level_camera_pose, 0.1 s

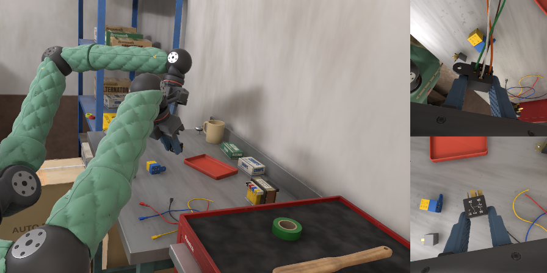R -52 381 1017, 33 85 41, 78 0 -63, 27. L -100 359 1180, -14 91 -39, 94 0 -35, 31. Camera 522, 3 31 95, 99 -11 0
R487595504533585541578500437027 L475590545486591461594500465031

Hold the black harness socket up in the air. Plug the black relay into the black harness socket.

R487592502526585546587500450000 L482587535489591459597500474021
